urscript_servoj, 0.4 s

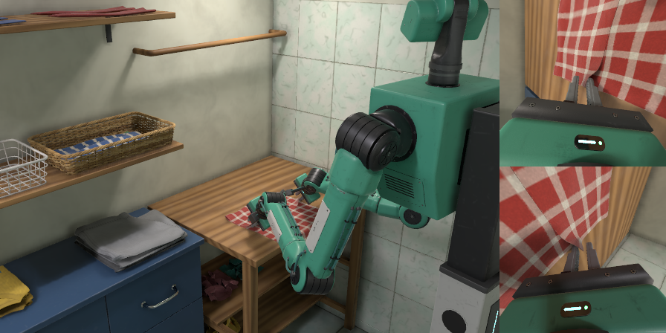R joints 16 -4 -17 80 -34 -61 -63, 696 -162 34, 69 -30 -66, 71 10 70, 16. L joints 11 9 -25 92 2 -53 -59, 650 122 31, 70 -15 -70, -71 -12 -69, 16. Torso joints 749. Base. Camera -572 1099 894, 73 -57 -38, -62 -78 0
servoj([0.2788, -0.0754, -0.3046, 1.3939, -0.5982, -1.0626, -1.0945]) # right
rq_move(219) # right
servoj([0.1981, 0.1621, -0.4366, 1.6033, 0.0265, -0.9329, -1.0220]) # left
rq_move(218) # left
set_torso([0.749])
set_base([0.000, 0.000, 0.0000])

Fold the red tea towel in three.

servoj([0.2212, -0.0640, -0.3153, 1.4726, -0.6156, -1.0635, -1.0856]) # right
rq_move(214) # right
servoj([0.1498, 0.1784, -0.4399, 1.6706, 0.0078, -0.9276, -1.0147]) # left
rq_move(214) # left
set_base([0.000, 0.000, -0.0003])
